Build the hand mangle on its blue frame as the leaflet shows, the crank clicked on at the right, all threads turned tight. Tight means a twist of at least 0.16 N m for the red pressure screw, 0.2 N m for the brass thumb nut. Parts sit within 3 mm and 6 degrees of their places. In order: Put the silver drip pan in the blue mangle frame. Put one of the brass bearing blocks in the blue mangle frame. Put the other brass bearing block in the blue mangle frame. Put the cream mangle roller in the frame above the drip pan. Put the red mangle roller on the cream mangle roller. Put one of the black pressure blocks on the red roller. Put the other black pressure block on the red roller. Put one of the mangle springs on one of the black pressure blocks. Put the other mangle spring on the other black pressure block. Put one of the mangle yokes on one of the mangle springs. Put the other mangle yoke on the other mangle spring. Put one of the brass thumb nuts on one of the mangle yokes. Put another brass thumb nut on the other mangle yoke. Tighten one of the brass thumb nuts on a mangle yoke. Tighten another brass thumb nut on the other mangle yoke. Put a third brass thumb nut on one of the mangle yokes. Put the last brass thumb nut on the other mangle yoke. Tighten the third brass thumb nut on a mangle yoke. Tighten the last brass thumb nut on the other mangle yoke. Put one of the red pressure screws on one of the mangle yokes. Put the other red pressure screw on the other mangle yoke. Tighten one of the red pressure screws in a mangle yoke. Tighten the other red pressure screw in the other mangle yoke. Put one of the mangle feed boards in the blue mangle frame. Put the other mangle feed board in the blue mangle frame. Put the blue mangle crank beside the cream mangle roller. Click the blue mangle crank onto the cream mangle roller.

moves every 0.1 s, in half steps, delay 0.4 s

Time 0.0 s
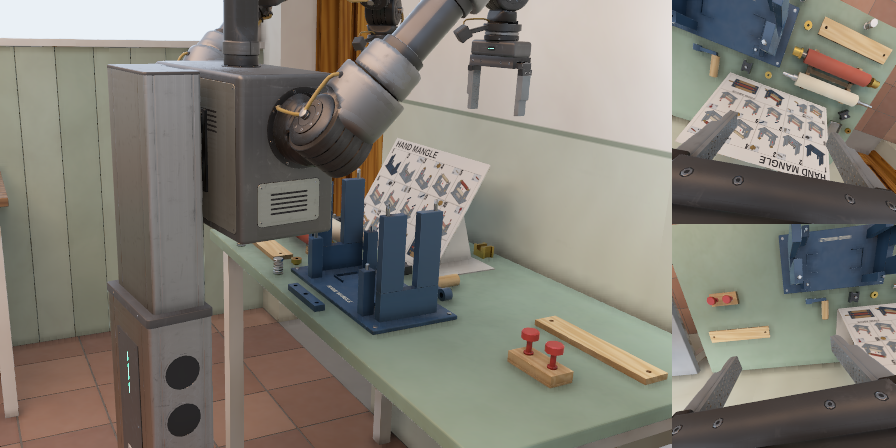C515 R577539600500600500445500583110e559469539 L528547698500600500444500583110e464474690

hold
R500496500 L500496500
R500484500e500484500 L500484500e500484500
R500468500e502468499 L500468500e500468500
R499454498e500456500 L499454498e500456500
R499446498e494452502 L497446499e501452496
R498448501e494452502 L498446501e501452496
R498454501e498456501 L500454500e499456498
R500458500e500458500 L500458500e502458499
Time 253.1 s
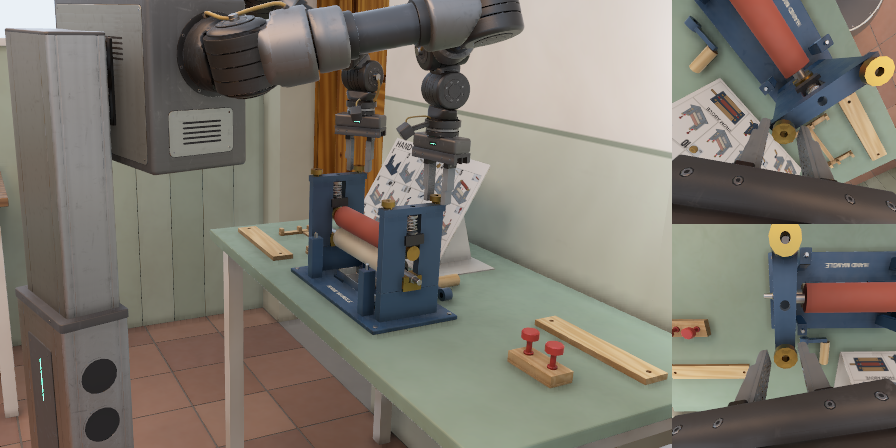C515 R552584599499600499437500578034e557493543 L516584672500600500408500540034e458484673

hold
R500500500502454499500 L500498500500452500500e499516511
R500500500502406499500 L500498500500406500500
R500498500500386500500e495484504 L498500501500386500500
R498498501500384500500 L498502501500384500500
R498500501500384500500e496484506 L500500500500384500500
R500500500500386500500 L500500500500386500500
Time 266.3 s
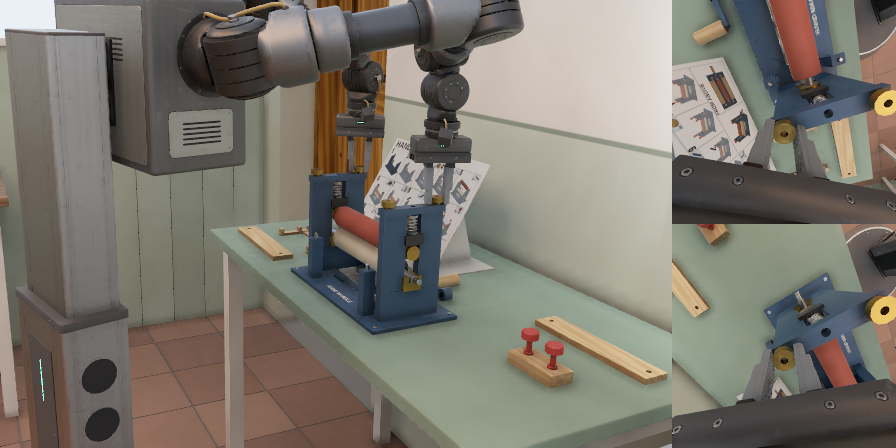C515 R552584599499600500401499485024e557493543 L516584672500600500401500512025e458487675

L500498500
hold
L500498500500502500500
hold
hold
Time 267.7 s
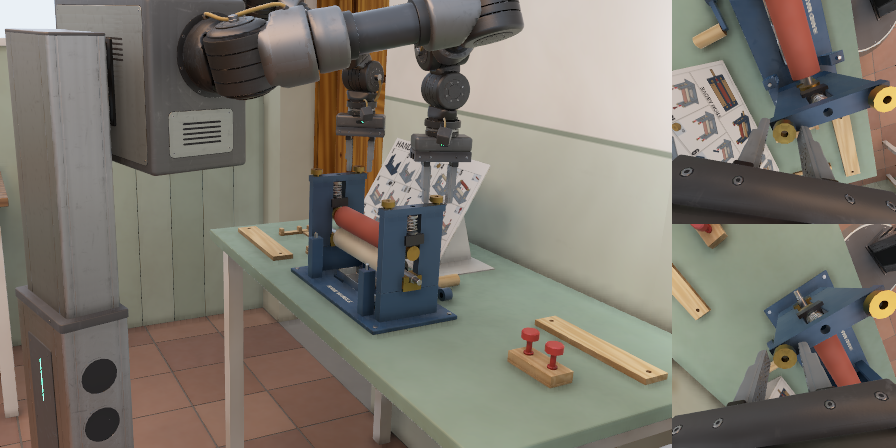C515 R552584600499600500401499487036e557493543 L516584672500600500401500513035e458487674

R496462501e489460498 L426440523500492500500
R496476501e491472499 L400462530498490501500
R498488501e496486499 L386482537498488501500
Re498494501 L381494541500486500500
L376500540501486502500
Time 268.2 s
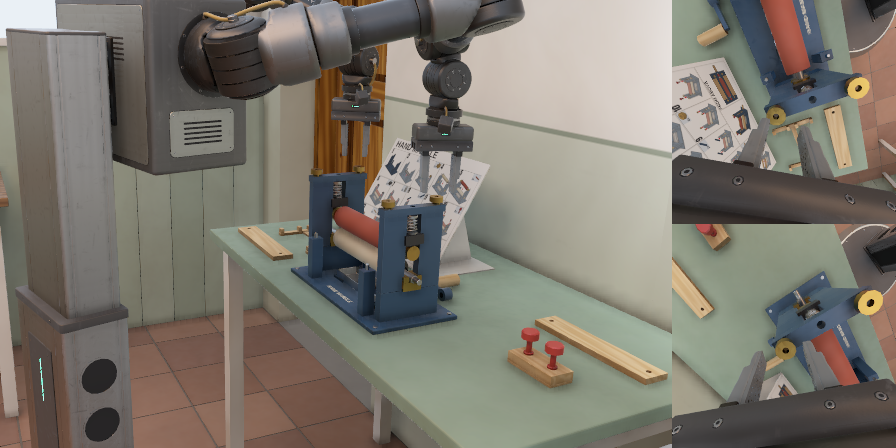C515 R552577599499600500401499487046e555486542 L510571674500600501401500510035e448475681

L374500539499486503500
L372500540499486503500
R500500500 L374500539500486500500e384516563
L374502539501486502500e380524558
L376502540499486503500e380520543
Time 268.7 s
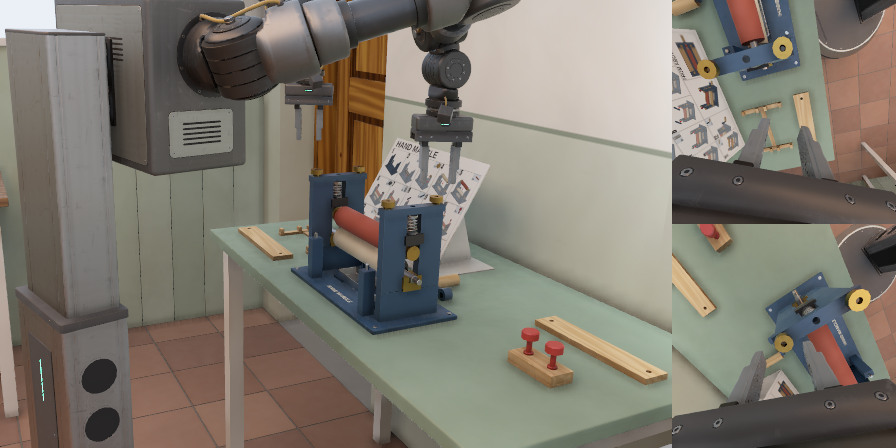C515 R552574600499600499401499487046e555484542 L479568684500600500400500499035e422469700

L388500536499486503500e388510526
L403500531501488502500
L432500519500492500500
L460500512
L485500505501498502500
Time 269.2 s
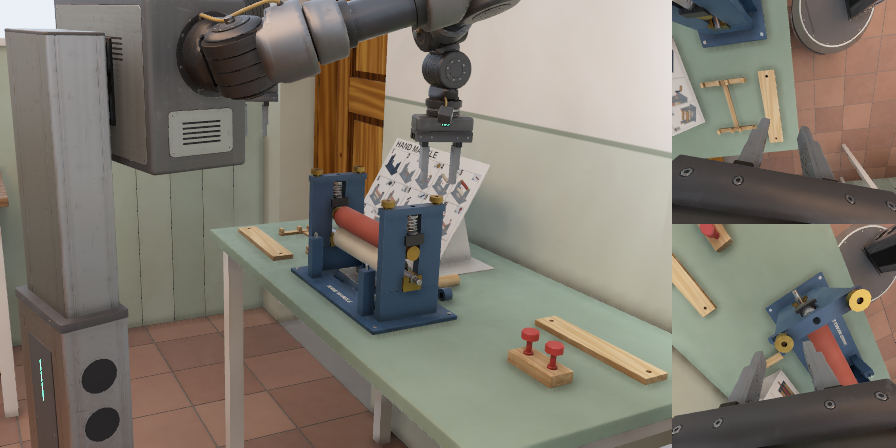C515 R552575600499600499401499487046e555484542 L446568694500600500401500486035e390472712

hold
hold
hold
hold
B502500495
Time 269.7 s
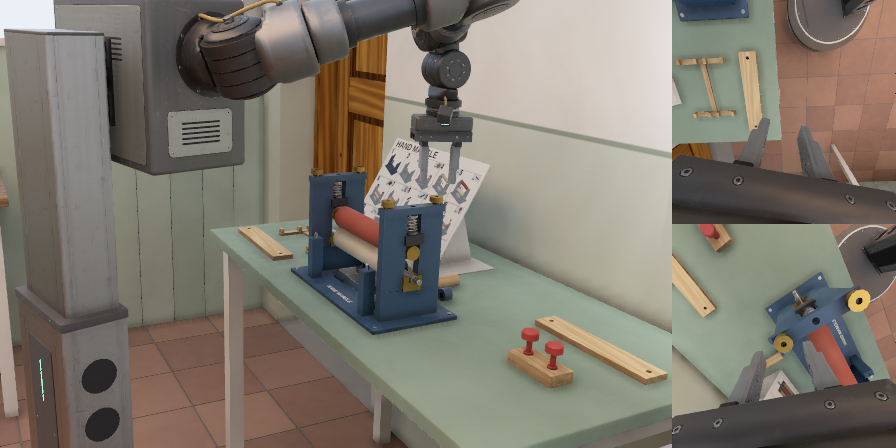C515 R552574600499600500401499487046e555484542 L434568698500600500402500481035e380474714

B505500485
B508500474
R506502498 B512500464
R505502496 L506500498 B515499454
B518499445
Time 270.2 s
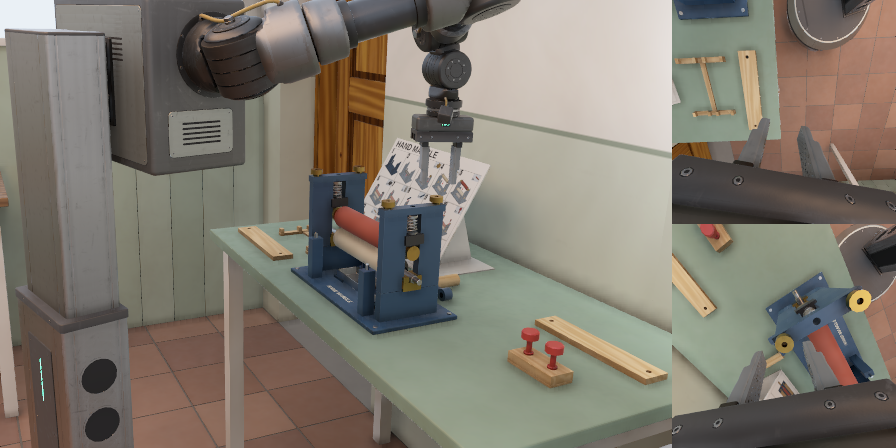C515 R552574599500600500401500488046e555484540 L435568698500600500402500482035e383474715

L504500499 B520499439
R499500498 B523499433
B524498427
R501500497 B526498422
B527498420
